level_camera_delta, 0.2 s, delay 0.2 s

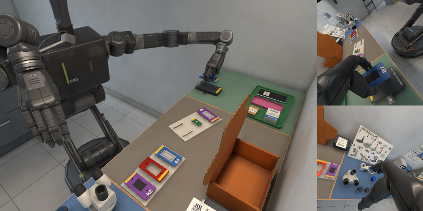R -251 334 364, 0 100 0, 51 0 -86, 96, tips 15 -12 123, 21 106 124, 4 106 125, -13 107 122, -28 104 102. L 280 565 988, 0 100 0, 61 1 79, 51, tips 15 -14 124, 23 -80 125, 6 -80 125, -10 -43 56, -22 -42 51. Base. Camera 1438, -1 61 79, 100 2 0

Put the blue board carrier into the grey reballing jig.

R500500500 L506529511501500500485t501482497i499509499m500509498r500500500l500500500 B500500500
